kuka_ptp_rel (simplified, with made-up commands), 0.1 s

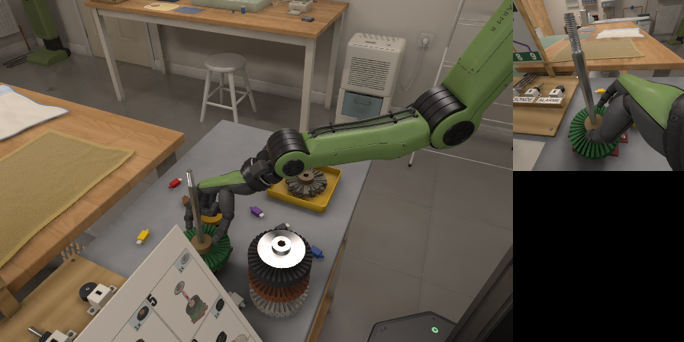R joints 12 7 75 -37 62, 618 -211 84, 45 43 -79, 68 -73 -1, 33, tips 15 14 124, 15 79 125, 6 44 66, -10 42 58. Torso joints 852. Camera 604 251 594, -15 -76 -63, -98 21 -1

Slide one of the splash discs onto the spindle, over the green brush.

PTP_REL {A1 -0.97, A2 0.61, A3 2.74, A4 -1.39, A5 0.76}
GRIP(34.9)
SET_middle({middle_x 0.0, middle_y 1.2, middle_z 1.6})
SET_ring({ring_x 0.0, ring_y 0.0, ring_z 1.0})
